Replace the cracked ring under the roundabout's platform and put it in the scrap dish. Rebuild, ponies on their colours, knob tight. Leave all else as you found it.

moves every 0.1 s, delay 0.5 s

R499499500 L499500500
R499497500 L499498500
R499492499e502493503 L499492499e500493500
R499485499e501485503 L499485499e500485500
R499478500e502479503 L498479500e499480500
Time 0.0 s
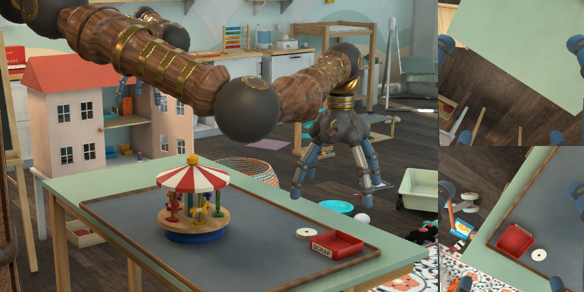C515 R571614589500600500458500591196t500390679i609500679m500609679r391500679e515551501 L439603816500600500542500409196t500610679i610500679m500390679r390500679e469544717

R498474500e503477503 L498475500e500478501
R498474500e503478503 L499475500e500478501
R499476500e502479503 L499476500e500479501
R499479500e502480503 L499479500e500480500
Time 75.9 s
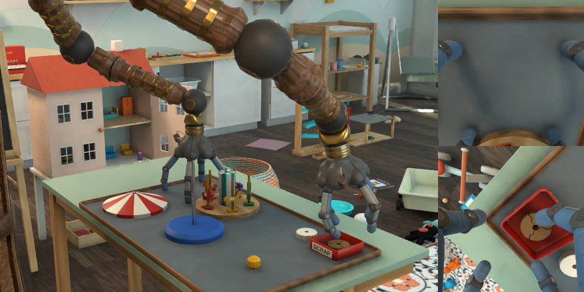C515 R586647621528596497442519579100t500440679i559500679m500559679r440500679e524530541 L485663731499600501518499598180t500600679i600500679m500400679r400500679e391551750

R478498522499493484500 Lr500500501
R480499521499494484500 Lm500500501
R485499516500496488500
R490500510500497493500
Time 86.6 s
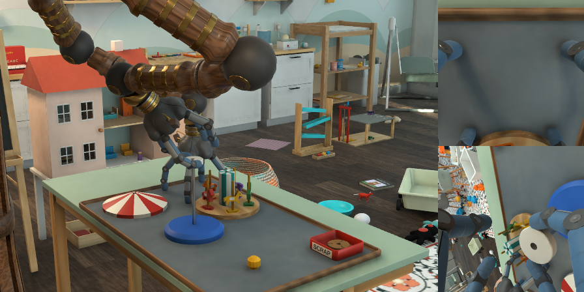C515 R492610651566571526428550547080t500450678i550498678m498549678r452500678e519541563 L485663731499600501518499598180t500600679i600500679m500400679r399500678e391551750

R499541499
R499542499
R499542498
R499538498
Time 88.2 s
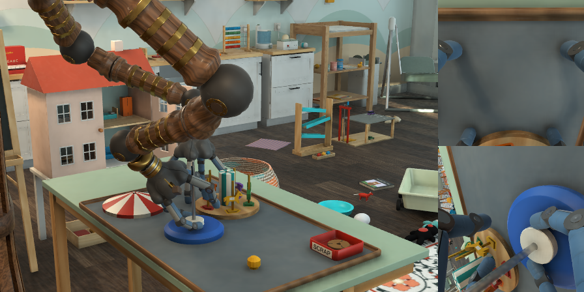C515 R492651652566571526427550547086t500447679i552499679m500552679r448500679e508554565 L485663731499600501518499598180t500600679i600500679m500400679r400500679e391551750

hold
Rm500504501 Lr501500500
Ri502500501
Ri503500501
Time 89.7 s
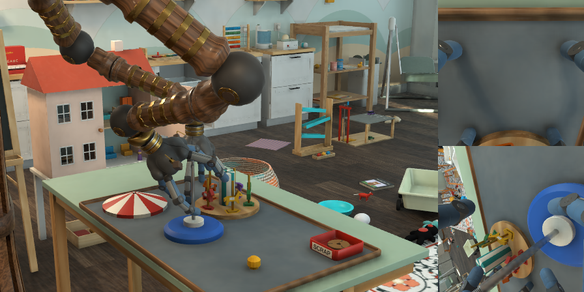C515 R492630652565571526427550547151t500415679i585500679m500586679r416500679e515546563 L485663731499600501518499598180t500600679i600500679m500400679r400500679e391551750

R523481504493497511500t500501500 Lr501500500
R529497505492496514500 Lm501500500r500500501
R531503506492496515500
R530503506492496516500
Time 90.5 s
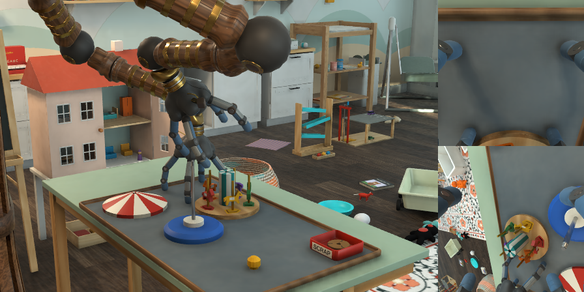C515 R504603655547586519415538536180t500400679i599500679m500600679r401500679e526528554 L485663731499600501518499598180t500600679i600500679m500400679r401500679e391551750

R528536506494497512500 Lr498500500
R524544505495497509500e495512518
R520549503497498507500e493515518
R516550502498499505500
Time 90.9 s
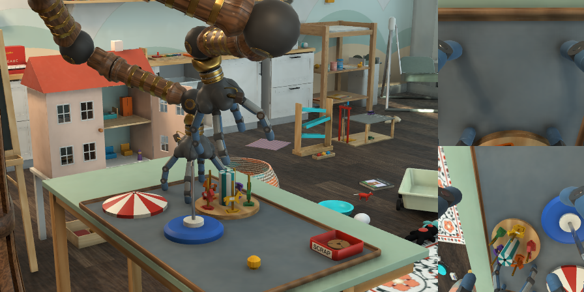C515 R518608657523597509405520525180t500400679i599500679m500600679r401500679e529522552 L485663731499600501518499598180t500600679i600500679m500400679r401500679e391551750

R514551502498499503500 Lr499500499
R511551501498498503500
R507550500
R504542499500500500500e487519517
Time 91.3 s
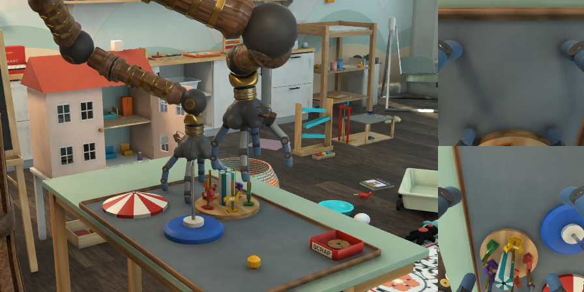C515 R528627660507600501402506520180t500400679i599500679m500600679r401500679e527526559 L485663731499600501518499598180t500600679i600500679m500400679r400500679e391551750

R500529498e491512512 Lm499500500
R499516498 Lr500500501
R499507498
R499501499
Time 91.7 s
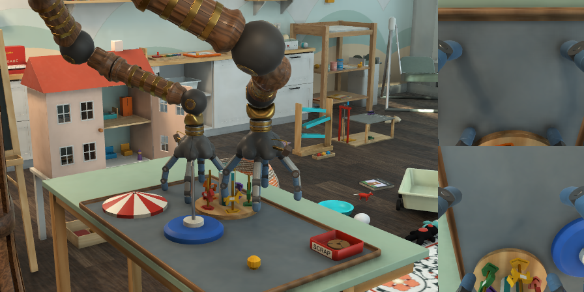C515 R534649661500600498402501518180t500400679i599500679m500600679r401500679e521536568 L485663731499600501518499598180t500600679i600500679m500400679r400500678e391551750

Lr501500500
hold
R498502500 L502500498
R497508502 L506499495501500501500
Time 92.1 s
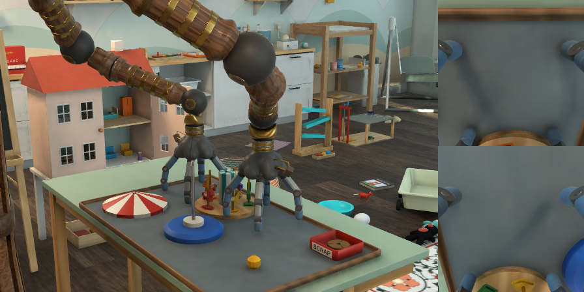C515 R534658661501600498402501518180t500400679i599500679m500600679r401500679e519539570 L485663731499600501518499598180t500600679i600500679m500400679r400500679e391551750

R495512505 L508500491
R493511508 L509501489
R492507509 L508502488r497499499
R491503510 L507502487
R492501509 L506502488m499499500r496498499
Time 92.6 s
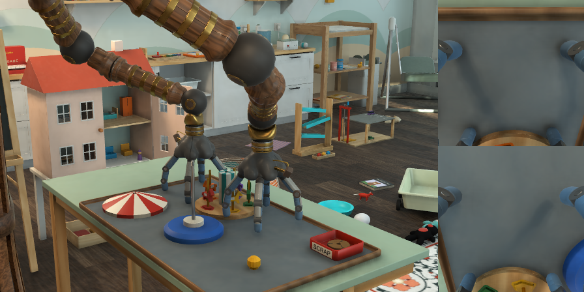C515 R534659662501600498402501518180t500400679i599500679m500600679r401500679e518540572 L485663731499600501518499598180t500600679i600500679m500400679r402500679e392551750

R492501509 L506502489r498498500
R492501508m495503499r496503499 L506502489m495494499
R493502506m494506499r494505498 Lm494492499r495495499
Rm493508499r492506498 L503503492m493490499r493494499
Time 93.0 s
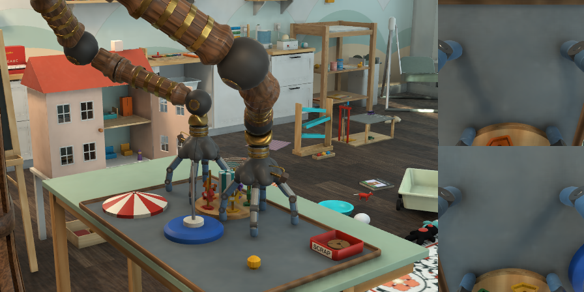C515 R531663666501600499402501518180t500400679i599500679m501599679r402499679e516542576 L489663727499600501518499598178t500600679i600500679m502402679r402501679e396552748

R495502504m489510499r490507498 L502503492m492488498r491493498
Rm487511498r489508498 Lm490487498r490492498
R495500504m486512497r487509497 L502501492m489486497r489491498
R495497504m485513497r486509497 L502498492m488485497r489490498
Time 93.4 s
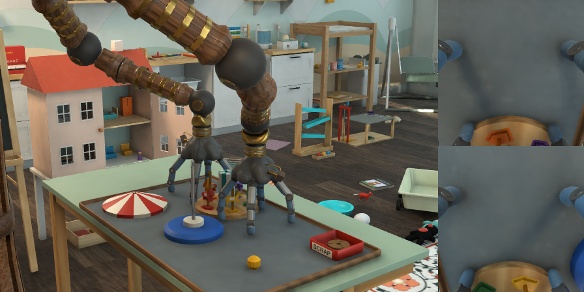C515 R530663668501600499402501518174t500400679i599500679m508594680r406494680e515543578 L491663725499600501518499598174t500600679i600500679m508407680r405505680e398552747

R495489504m488512497r486510497 L502490492m487486496r491490498
R494479505m487511497r490511497e507489502 L502480492m486488496r493489498e506492506
R494469504m486510496r491512497 L503470491m485489496r493488497
R494461504r492513497 L503462491m484491496r494487497
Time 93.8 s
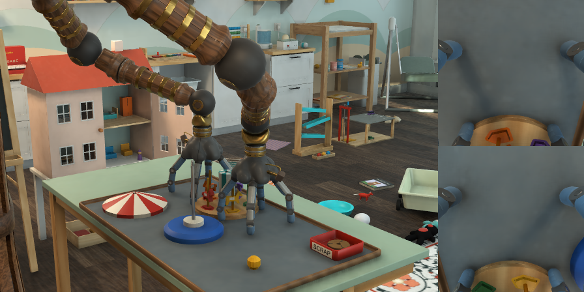C515 R530663668501600499402501518175t500400679i599500679m507595680r406493680e515543578 L491663725499600501518499598174t500600679i600500679m508406680r402505679e398552747

R494456504m485509496 L503456491
R494454505m484509496r494514497 L503453492m483492497r494486498
R493454505m483510497r494515498e512479496 L503453492m482492497r494485498
R494453505m482510497r495516498 L504453491m481493497r494484498
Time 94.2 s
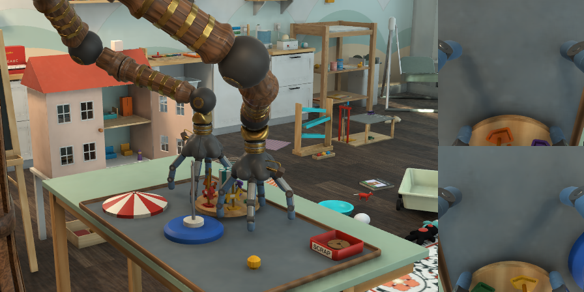C515 R530657668502600497402502518180t500400679i599500679m506599679r399494679e518539576 L491658725498600503518497598182t500600679i600500679m507399679r399505679e398549750

R493453505m482509497r495516498 L503454490m480493497r495483498
R492453503m481508496r496517498 L503454488r496482498
R489454498m480508496r496518498e510479492 L500455483m479494497
R486458490m479508496r496519498e509481486 L496458475m478494497r497481498
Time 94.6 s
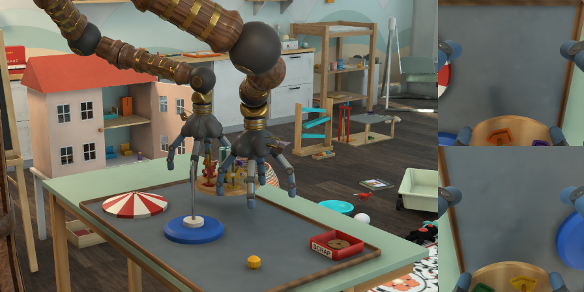C515 R530639668503600497402503518180t500400679i599500679m505600678r398494678e524530571 L490639725498600504518497598182t500600679i600500679m505398678r399505678e396542756

R481466481r497520498 L492465467m477494497r498480498
R477476473m478507496r497520498 L488476458m476495497
R475485468m477507496r497521498 L485486453r499479498e507505496
R474492466m476507497r498522499 L484493451m475495497
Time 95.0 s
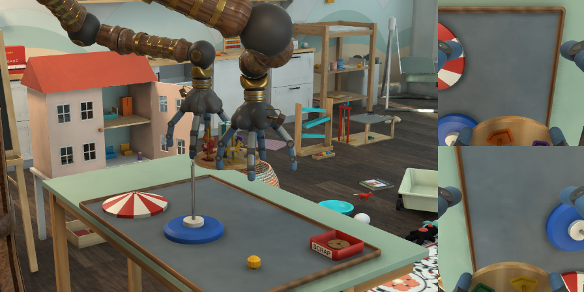C515 R530620667503600497402503518181t500400679i599500679m504600678r398495678e529521567 L490620725498600504518497598182t500600679i600500679m504398678r398504678e395536760

R473497466r498523499 L484496450m474496496r500478498
R473498465m475506497r499524498e495501468 L483498450r500477498
R473498466r499525498 L483498451m473496496r500476498
R473498467m474504496r500525497 L484498452m472497496r501476498
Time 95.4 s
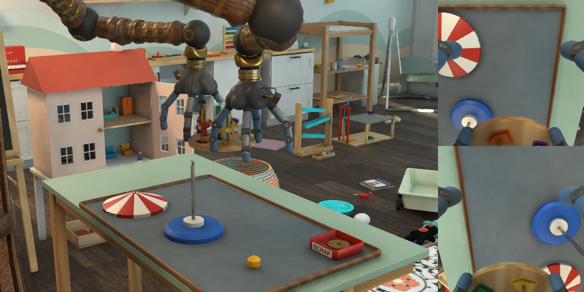C515 R524608655503600497402504518182t500400679i599500679m504601678r398495678e531517553 L485608713498600504518496598182t500600679i600500679m504398678r398504678e395534761

R474499470r500525498 L486498455m471497496r502475498
R478498476m473503496r500526497 L488498462m471497497r502475499
R482498484m472502496r501527498 L492498470m470498497r502474499
R485498493 L496498478m470499497r503474499
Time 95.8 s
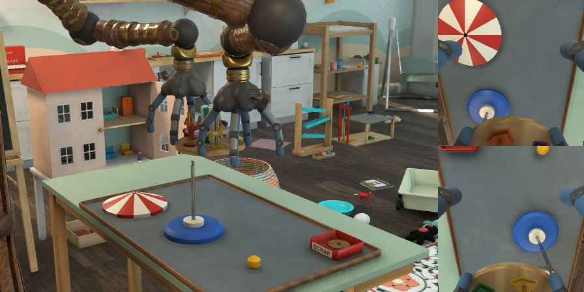C515 R516607637503600497402504518183t500400679i599500679m503602679r398497679e529516536 L476607696497600504518496598182t500600679i600500679m504398678r398503678e397539758

R488498499m471502496r502527498 L499498484m469500496r503474498
Rm471501497r503528498 Lr504473498
R491498506m470501497 Lm468501496
Rm470500497r504528498 Lr504472498
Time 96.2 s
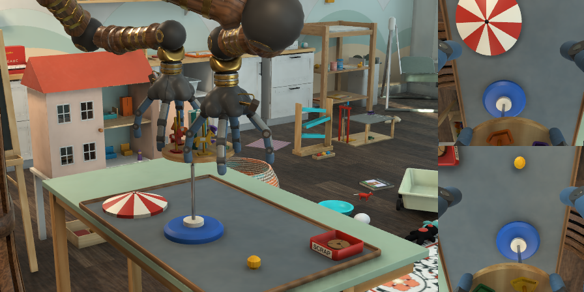C515 R510607623503600497402503518183t500400679i599500679m503602678r398497678e526516524 L469607681497600504518496598183t500600679i600500679m503398678r398503678e400543754

Rm469499497r504529498 Lm467501496r505471498
R491499507r505529498 L502499491m466502496
R490503507m468498497r505530498 L500502491497499499500r506471498
R489506507502499503500m468497496 L500505492m465503496r506470498
